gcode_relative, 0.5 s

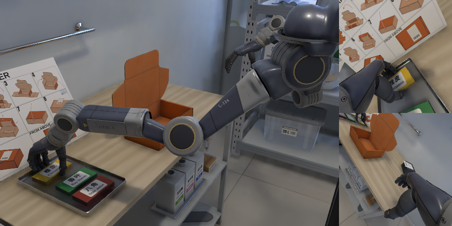R 393 -375 920, 9 4 -100, 90 43 10, 85, tips 15 -3 124, 21 96 125, 4 97 125, -13 97 122, -27 96 107. L 688 407 780, 0 0 -100, -100 -1 0, 49, tips 16 -14 124, 21 -78 126, 4 -78 125, -13 -77 122, -28 -76 109. Base. Camera -22 970 1372, 44 -79 -43, -87 -50 2

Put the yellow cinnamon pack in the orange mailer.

T1 G91 G1 X0.0 Y0.0 Z0.0 A0.0 B0.0 C0.0 S84.5
T2 G91 G1 X-2.4 Y-4.2 Z76.8 A0.0 B-0.1 C-1.2 S34.3
T2 M100 (thumb) -0.3 -1.1 -0.8
